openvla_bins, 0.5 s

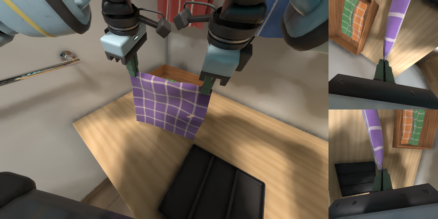R 106 -54 295, 3 51 86, 36 -81 47, 2. L -92 -116 354, -7 48 88, -37 81 -47, 2. Base. Head 12 45. Camera 445, 0 -71 -71

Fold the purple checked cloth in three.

137 134 116 130 122 120 0 135 140 109 130 123 121 0 128 128 128 128 128
